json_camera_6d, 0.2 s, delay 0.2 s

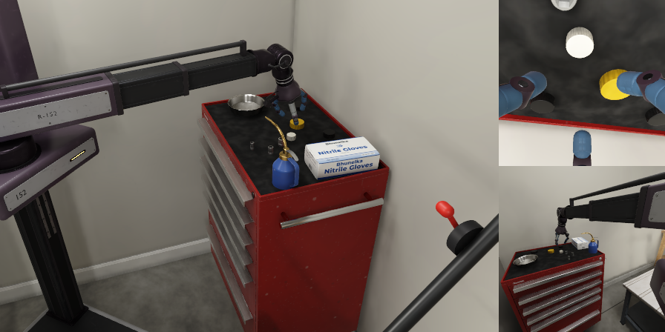R 157 -185 1626, 25 65 72, -14 -71 69, 67, tips 0 -42 146, 36 21 146, -35 21 146. Camera 852, 0 -83 -56
{"arm": {"position": [0.157, -0.185, 1.626], "rotation": [-0.958, 0.273, 0.092, -0.136, -0.709, 0.692], "gripper": 0.067, "thumb": [0.000, -0.042, 0.146], "index": [0.036, 0.021, 0.146], "middle": [-0.035, 0.021, 0.146]}}

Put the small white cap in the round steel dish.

{"arm": {"position": [0.157, -0.153, 1.648], "rotation": [-0.959, 0.269, 0.087, -0.134, -0.705, 0.696], "gripper": 0.067, "thumb": [0.000, -0.042, 0.146], "index": [0.036, 0.021, 0.146], "middle": [-0.036, 0.021, 0.146]}}
